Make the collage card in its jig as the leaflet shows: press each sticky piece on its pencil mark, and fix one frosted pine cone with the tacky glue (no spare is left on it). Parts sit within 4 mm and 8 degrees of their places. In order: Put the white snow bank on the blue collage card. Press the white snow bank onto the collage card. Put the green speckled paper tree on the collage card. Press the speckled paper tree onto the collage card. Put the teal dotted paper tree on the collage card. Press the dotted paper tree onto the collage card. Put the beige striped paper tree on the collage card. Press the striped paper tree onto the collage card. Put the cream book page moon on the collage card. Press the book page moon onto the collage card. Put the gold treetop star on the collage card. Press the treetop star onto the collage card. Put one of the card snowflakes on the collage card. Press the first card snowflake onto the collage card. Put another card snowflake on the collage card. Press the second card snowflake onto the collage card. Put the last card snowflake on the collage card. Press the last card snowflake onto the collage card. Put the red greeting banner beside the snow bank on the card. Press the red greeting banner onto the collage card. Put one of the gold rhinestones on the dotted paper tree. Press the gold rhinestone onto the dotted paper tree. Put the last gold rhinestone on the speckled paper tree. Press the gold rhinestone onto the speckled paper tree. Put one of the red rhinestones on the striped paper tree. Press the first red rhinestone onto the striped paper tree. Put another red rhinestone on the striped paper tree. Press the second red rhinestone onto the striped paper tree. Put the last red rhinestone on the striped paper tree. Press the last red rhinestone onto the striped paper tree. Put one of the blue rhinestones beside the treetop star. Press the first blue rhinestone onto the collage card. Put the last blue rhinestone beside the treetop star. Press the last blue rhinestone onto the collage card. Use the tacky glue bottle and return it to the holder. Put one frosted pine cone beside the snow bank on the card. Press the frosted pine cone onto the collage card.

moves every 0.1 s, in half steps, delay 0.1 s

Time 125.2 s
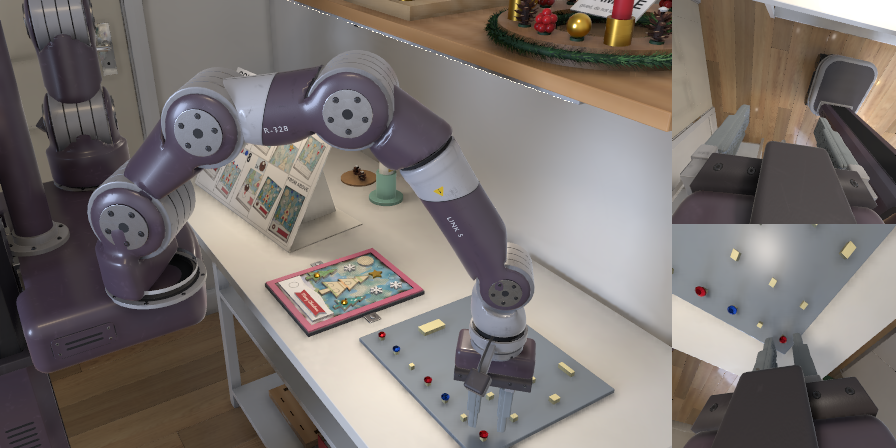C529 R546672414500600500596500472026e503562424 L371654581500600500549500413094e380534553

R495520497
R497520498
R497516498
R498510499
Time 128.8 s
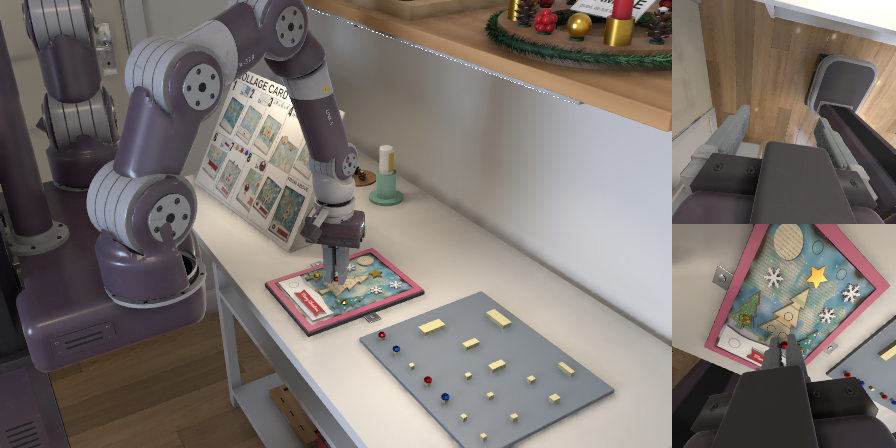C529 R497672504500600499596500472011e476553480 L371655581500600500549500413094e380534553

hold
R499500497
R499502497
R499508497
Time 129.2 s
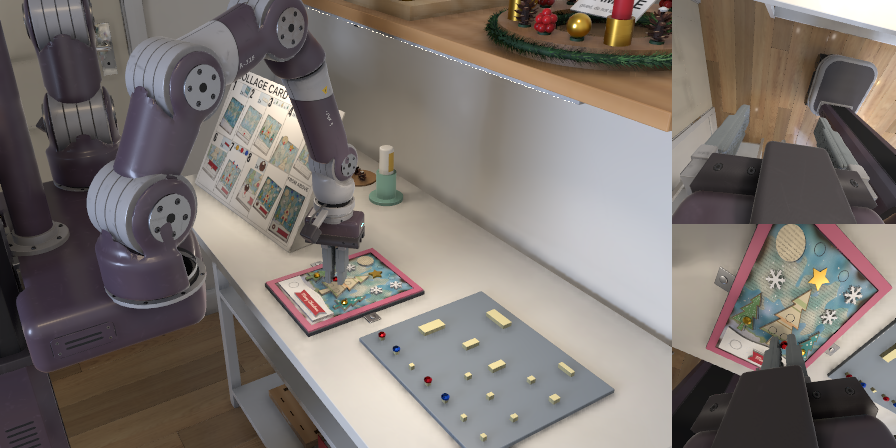C529 R497672504500600500596500472011e476554480 L371655581500600500549500413094e380534553

R499516497
R499520497
R500518496
R500512496
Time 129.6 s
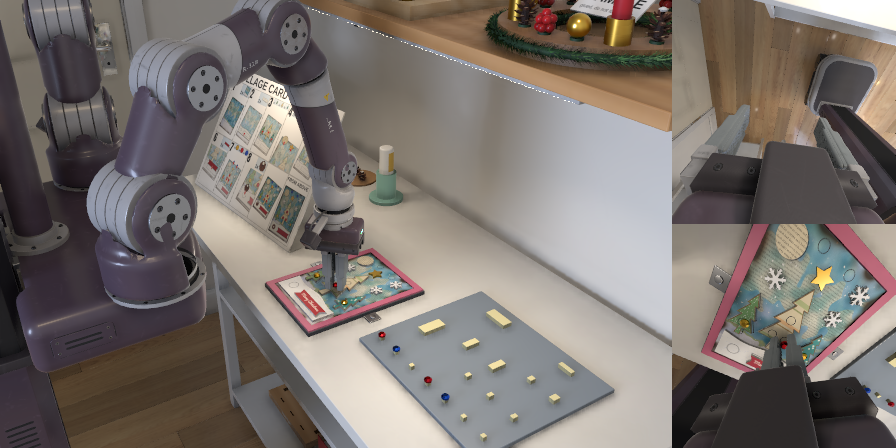C529 R497676504500600500596500472011e477556481 L371655581500600500549500413094e380534553

R499508497
hold
R499500497500498500510
R499498497500498500505
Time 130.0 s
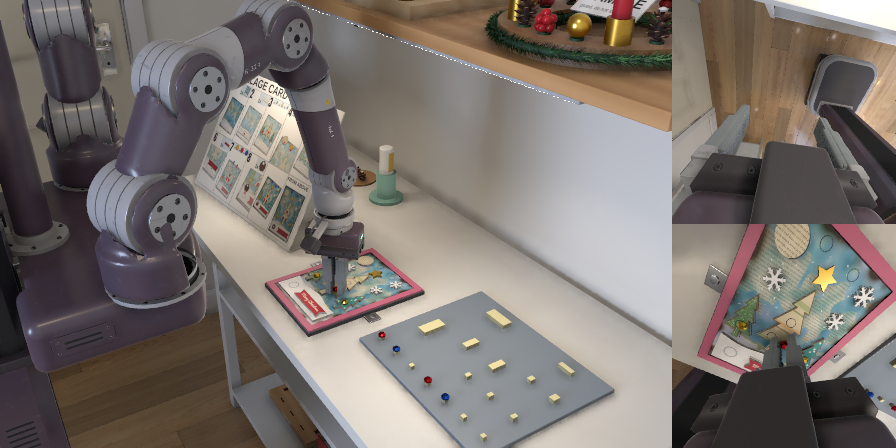C529 R497677504500600500596500472011e477558482 L371655581500600500549500413094e380534553

hold
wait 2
R499492497
R499486497
R501486498
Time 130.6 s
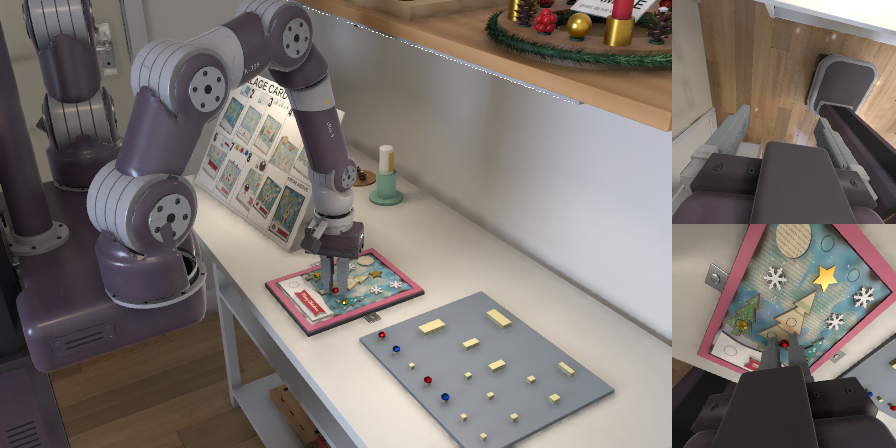C529 R497677504500600500596500473016e477557482 L371655581500600500549500413094e380534553

hold
hold
R501500498500500500484
hold
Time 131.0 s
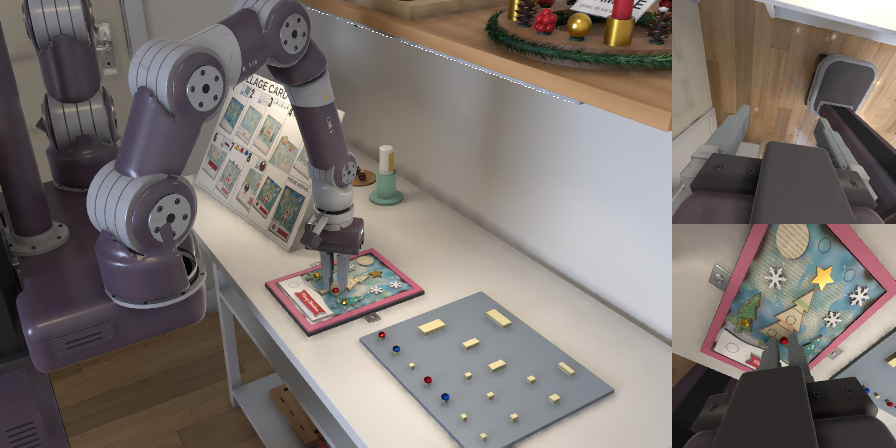C529 R497675504500600500596500473016e477556481 L371655581500600500549500413094e380534553

R499498497
hold
hold
R498502499
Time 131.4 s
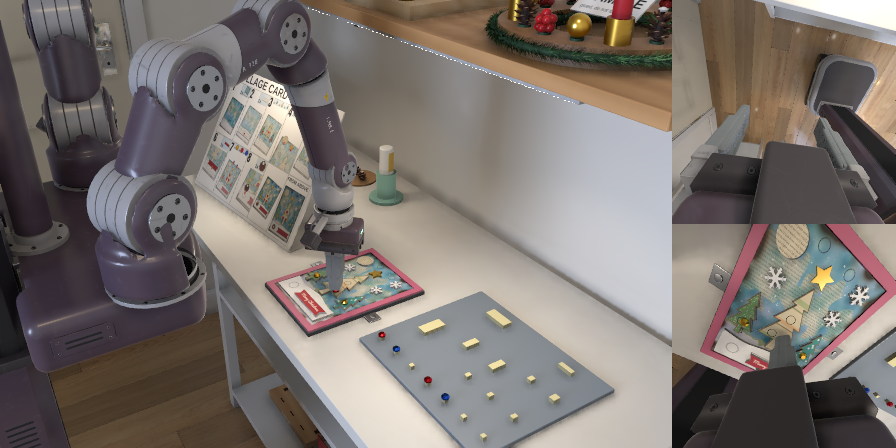C529 R497675503500600500596500473000e477556481 L371655581500600500549500413094e380534553

R500506500
R501508498
R499508497
hold
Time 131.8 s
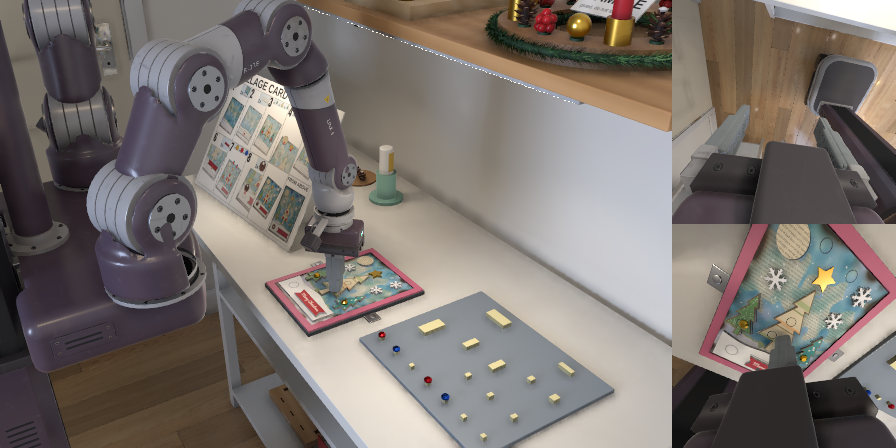C529 R497676504500600500596500473000e477557482 L371655581500600500549500413094e380534553

hold
hold
R501490494
R506476485500496500500
R524470458502486501500
